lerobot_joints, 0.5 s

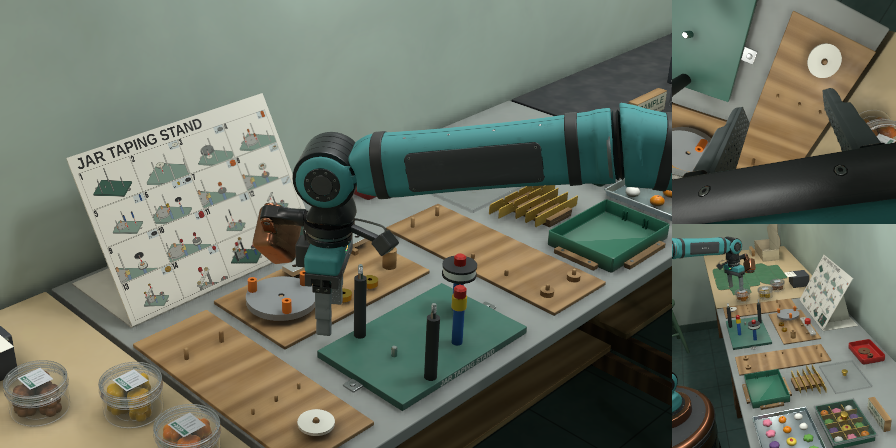R joints -24 -5 105 0 79 -1, 560 225 159, 0 -1 -100, -42 91 -1, 70. Base. Camera -201 1247 997, 52 -71 -48, -81 -59 0
{"j1.pos": -24.4, "j2.pos": -4.6, "j3.pos": 105.3, "j4.pos": -0.4, "j5.pos": 79.0, "j6.pos": -0.7, "grip.pos": 64, "forward.pos": 0.0, "left.pos": 0.0, "turn_left.pos": 0.0}

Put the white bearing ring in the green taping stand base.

{"j1.pos": -31.6, "j2.pos": -3.2, "j3.pos": 113.0, "j4.pos": -0.2, "j5.pos": 69.9, "j6.pos": 19.6, "grip.pos": 64, "forward.pos": 0.0, "left.pos": 0.0, "turn_left.pos": 0.0}
